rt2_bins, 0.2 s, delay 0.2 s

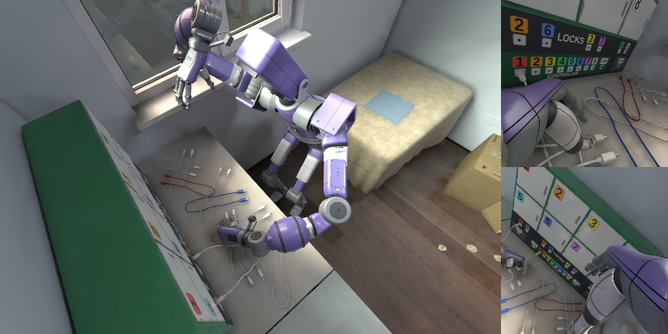R 391 -154 489, 0 0 -100, 100 0 0, 96, tips 15 -12 123, 21 106 124, 4 106 125, -13 107 122. L 563 42 45, -44 -63 -64, -82 58 0, 12, tips 15 -27 125, 15 -66 125, 6 -44 74, -10 -40 66. Base. Camera 717 407 1006, -36 -41 -84, -66 75 -7

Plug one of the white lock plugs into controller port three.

0 128 128 128 128 128 128 0 128 128 128 128 128 128 128 128 128 128 128 128 125 124 118 128 128 128 222 128 128 128 128 128 128 128 128 128 128 128 128 128 128 128
